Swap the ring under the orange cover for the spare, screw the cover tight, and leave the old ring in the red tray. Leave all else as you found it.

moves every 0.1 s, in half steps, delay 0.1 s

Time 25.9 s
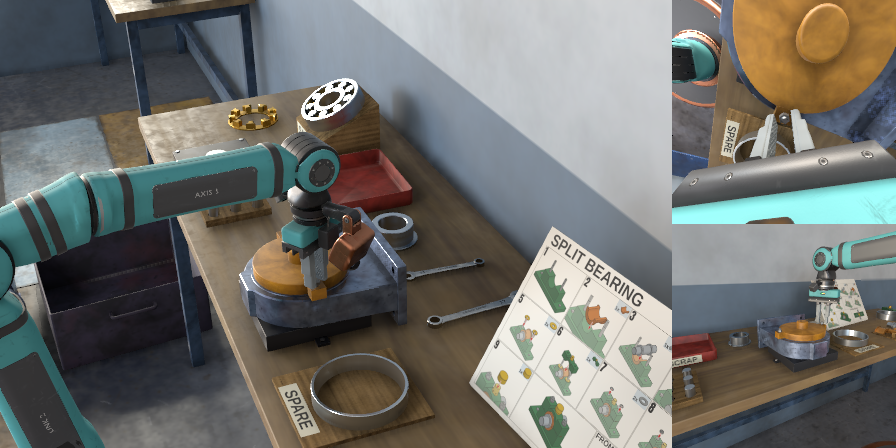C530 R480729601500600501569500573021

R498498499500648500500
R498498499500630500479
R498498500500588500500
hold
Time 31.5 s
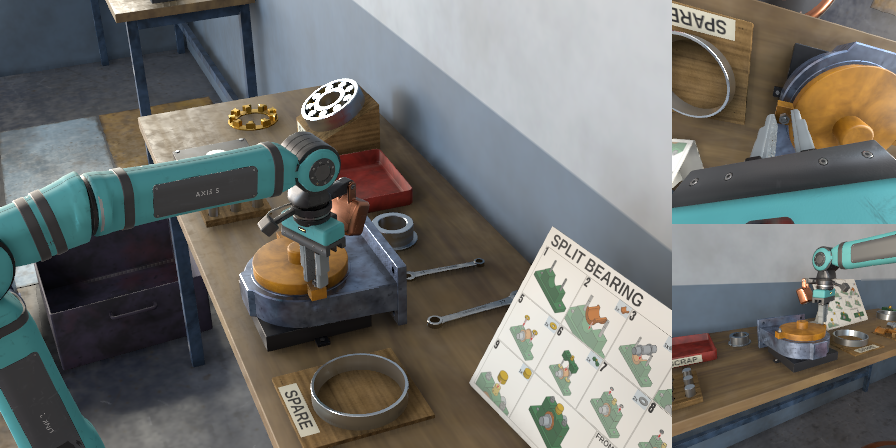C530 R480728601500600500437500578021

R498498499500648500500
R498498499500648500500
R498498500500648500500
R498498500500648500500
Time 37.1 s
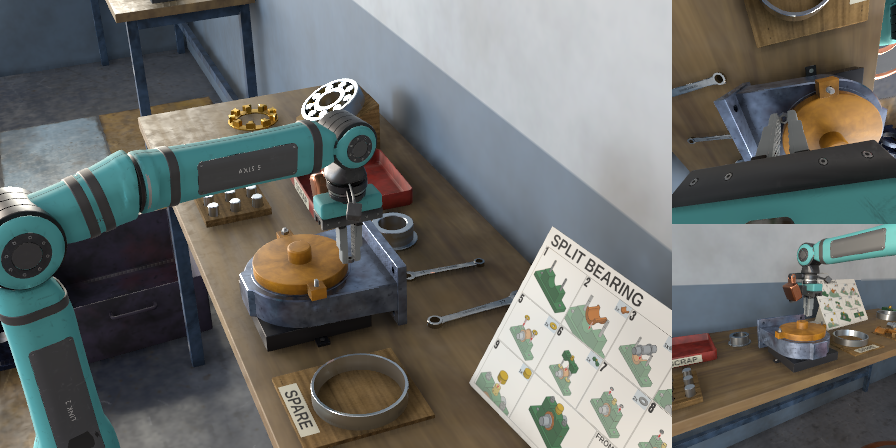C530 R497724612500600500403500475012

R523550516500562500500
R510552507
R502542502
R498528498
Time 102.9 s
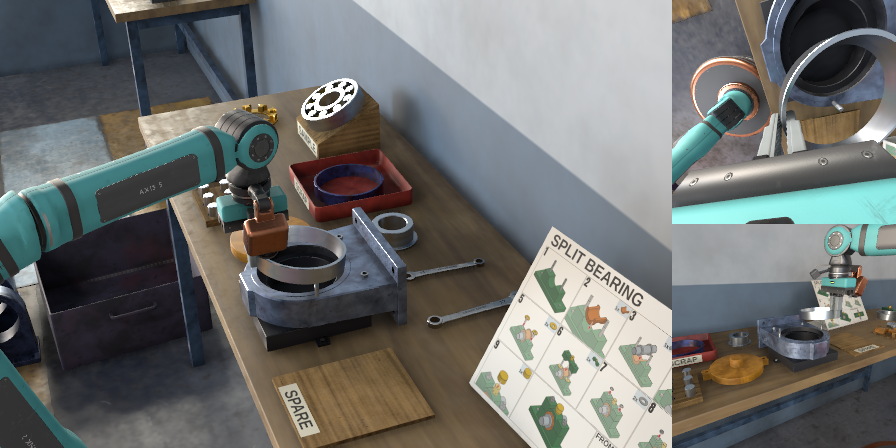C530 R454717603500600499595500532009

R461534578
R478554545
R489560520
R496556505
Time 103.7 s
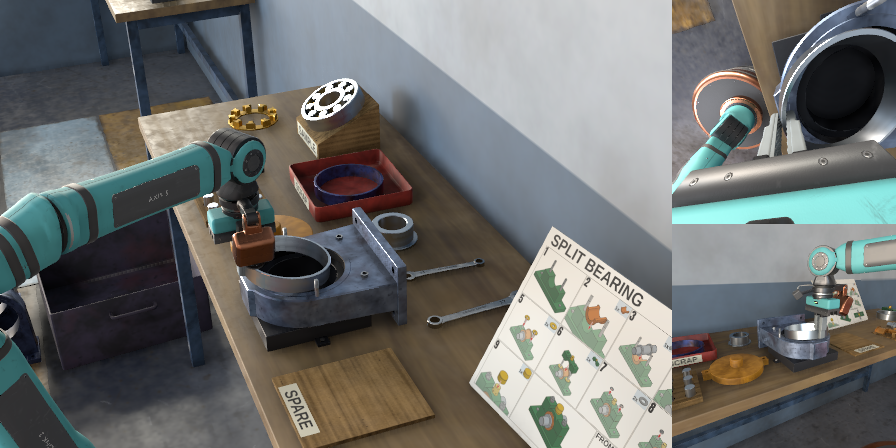C530 R448733616500600500595500532009

hold
hold
hold
hold
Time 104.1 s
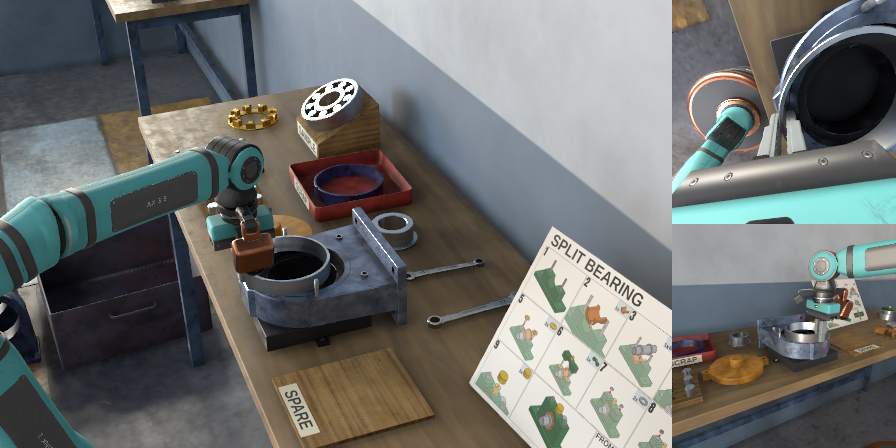C530 R448735616501600501595498532009

R498504499499500504511
hold
hold
hold
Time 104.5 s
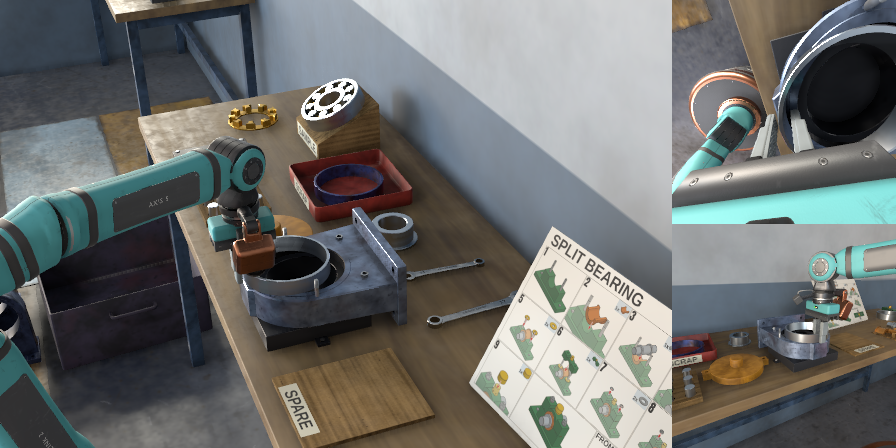C530 R448736616500600500595500532020

hold
R499490497
R497484497
R497476497
R494476498
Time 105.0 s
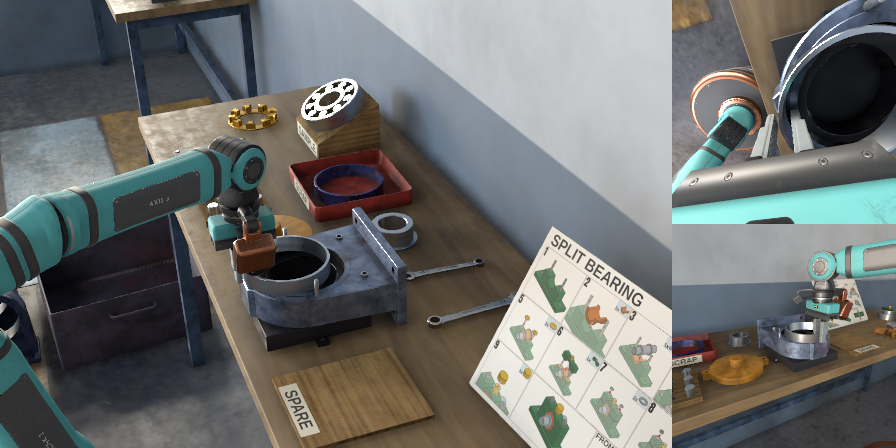C530 R448735616500600500595500532020

R496482499
hold
hold
R498496499500500500480
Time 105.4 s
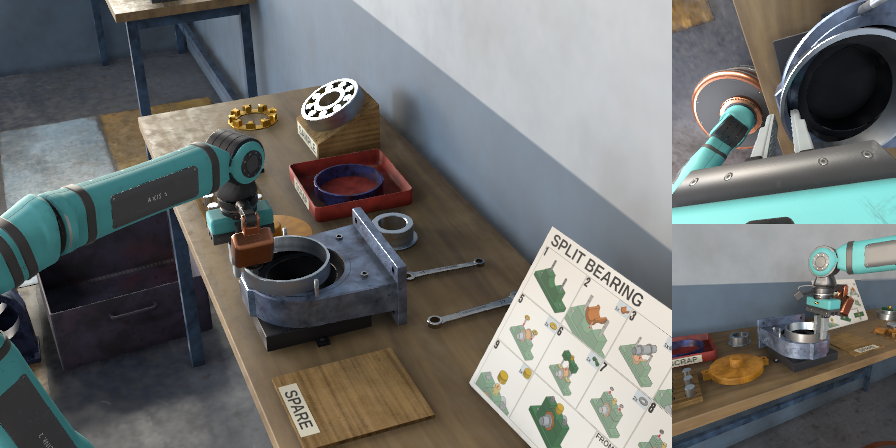C530 R448732616500600500595500532020

hold
hold
hold
hold
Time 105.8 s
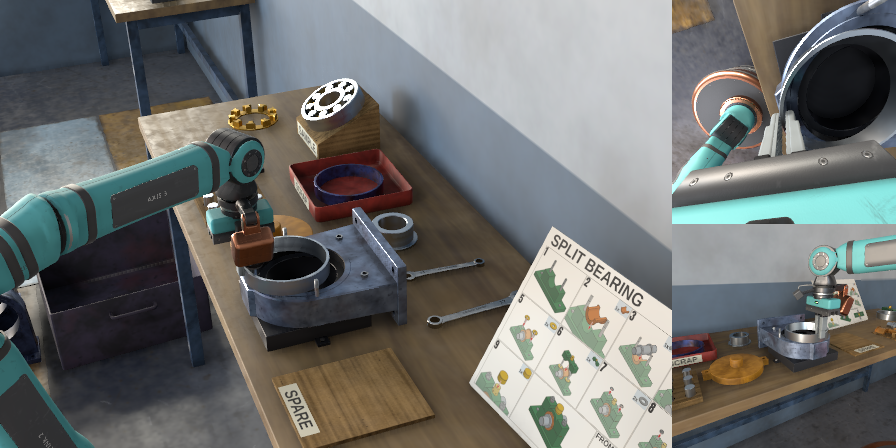C530 R448732616500600500595500532007

R504490499
R510484501
R518482504
R523488506
R525494508
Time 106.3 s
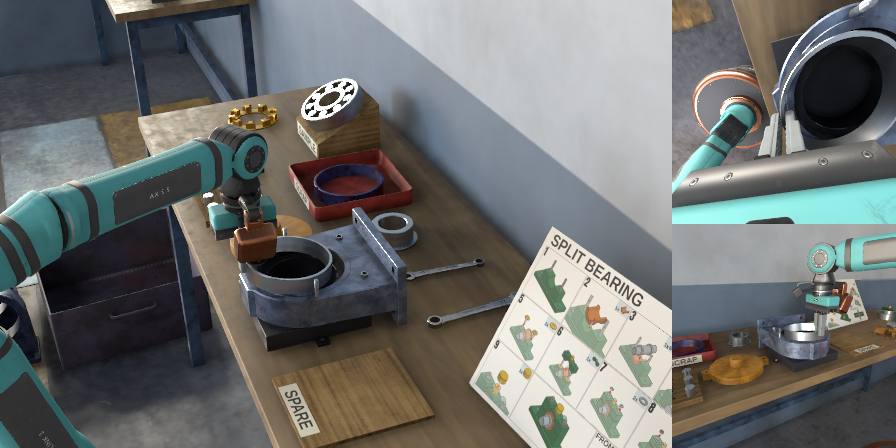C530 R449730616499600500595501532007

R523496508
R517500506501500498500
R513504505
R509506503
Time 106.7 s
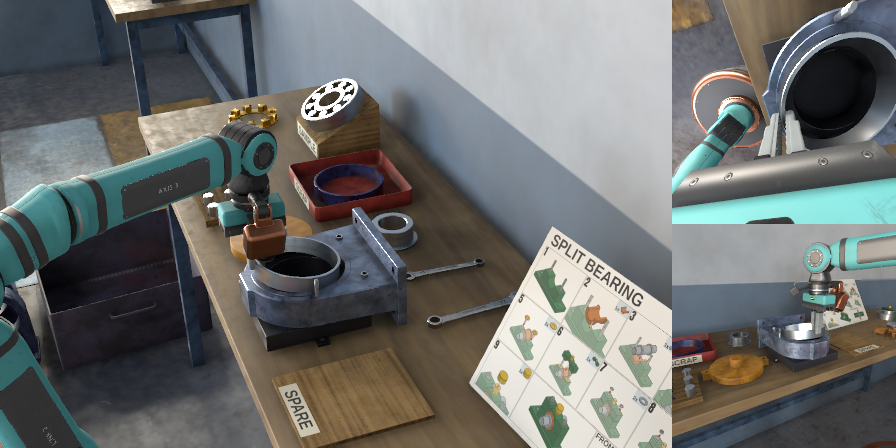C530 R453730618499600500595501532007

R506506502
R504508501
R502512501
R501516498
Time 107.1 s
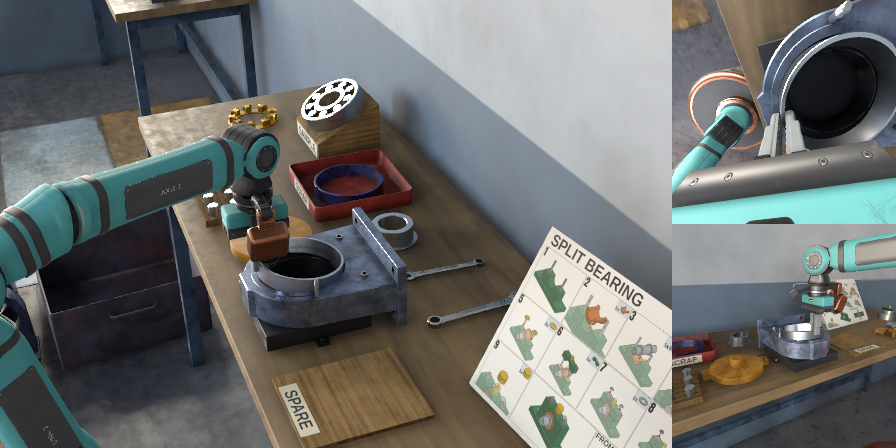C530 R454731618500600500595500532007

R499516497
R497516497
R496512499
R496508499
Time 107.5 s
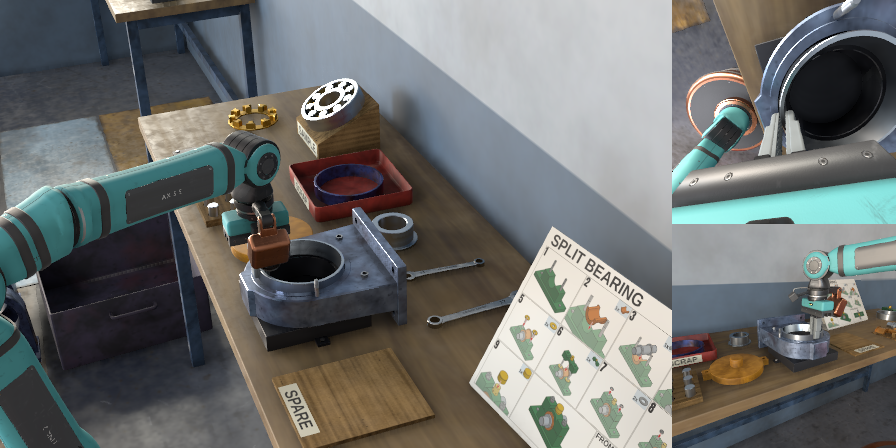C530 R454735618500600500595500532007

hold
hold
hold
R499498497499500502515
hold
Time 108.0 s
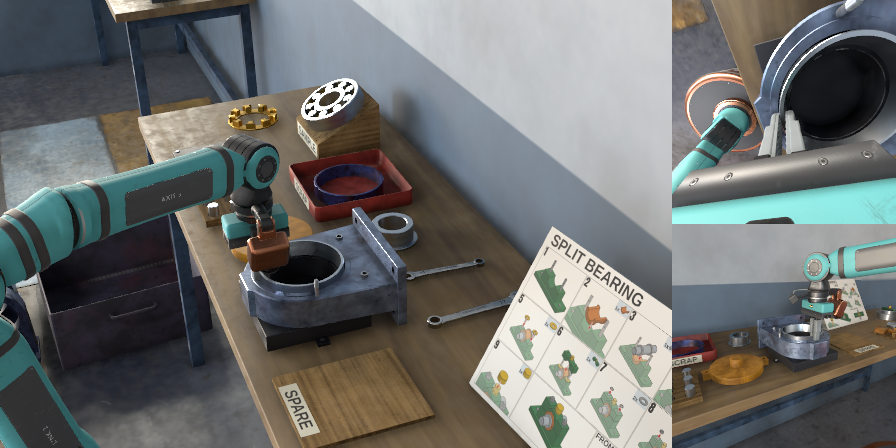C530 R454736618500600501595499532007

hold
hold
R498496499
R498480499
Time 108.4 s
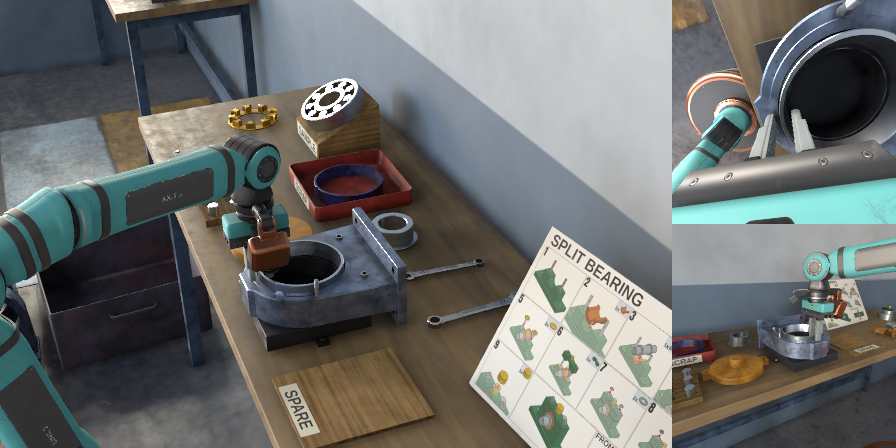C530 R454735618500600500595500532022

R499458502500498500500
R500432519500486500500
R498418542500470500540
R498434582500444500540
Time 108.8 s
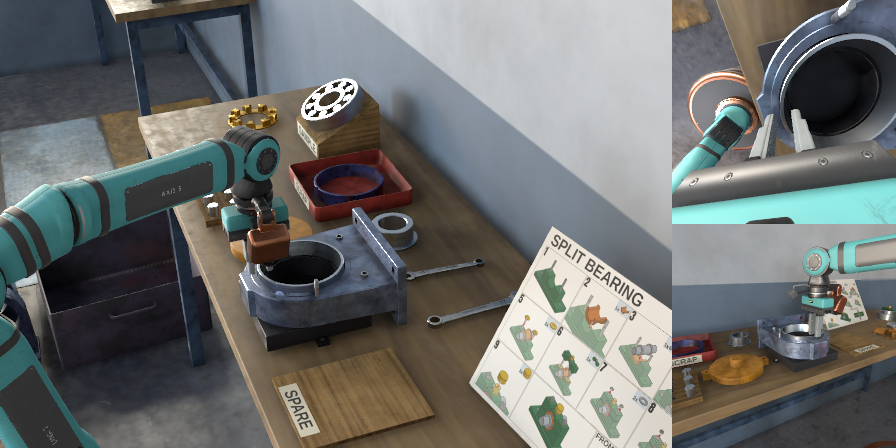C530 R454729619500600500593500536022

R499462618500422500538
R498486642500406500500
R497496654500400500500
R496498653501396498500
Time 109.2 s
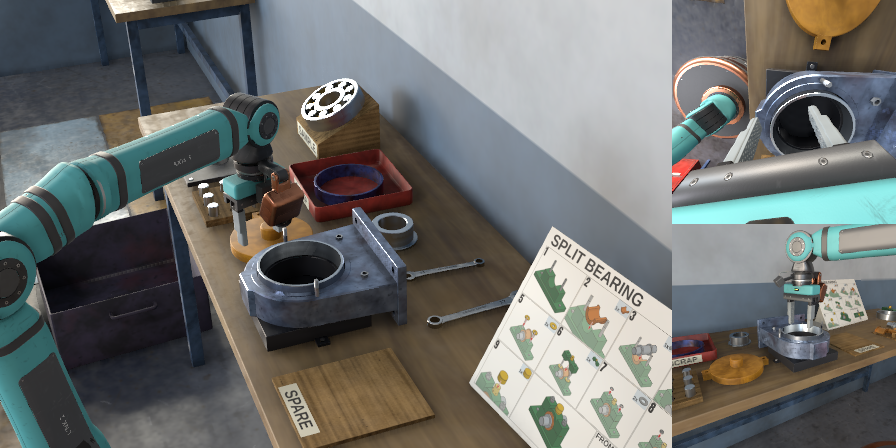C530 R455722635500600500575500566066

R496498654503396500500
R496498654503396501500
R496502655503396501500
R498520648502400499500
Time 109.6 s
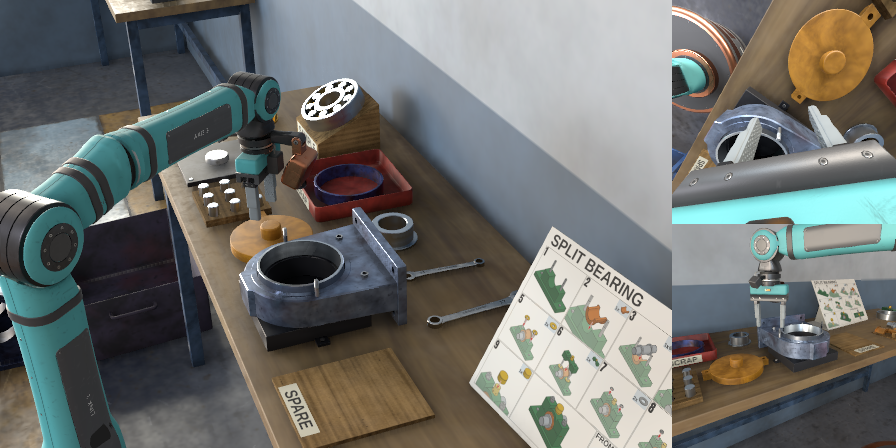C530 R454722660500600500527500596066

R499544635502410500500
R498580598502434500500
R499604561502458500500
R498602524
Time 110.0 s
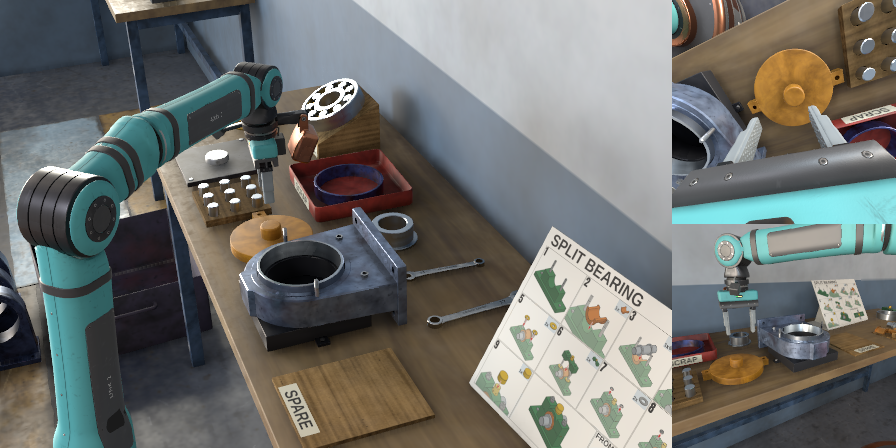C530 R454730684500600500473501596066

R500582506
R500550500
R501524498
hold
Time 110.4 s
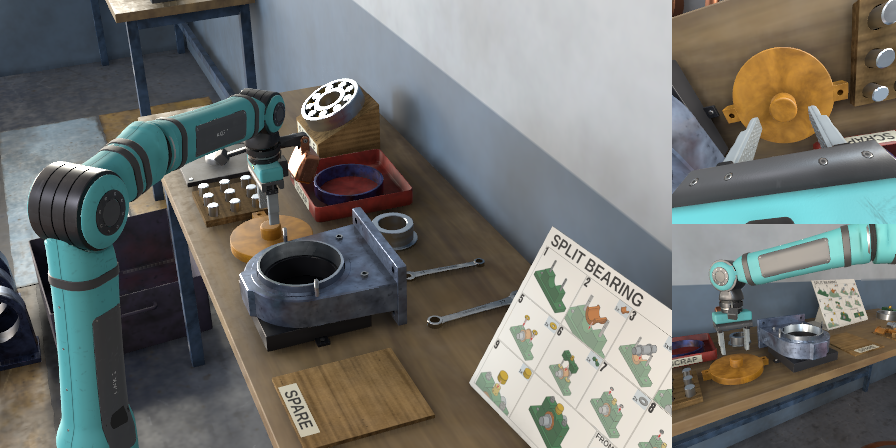C530 R454743686500600500468500595066

R499500497500500500500
hold
hold
R501514498
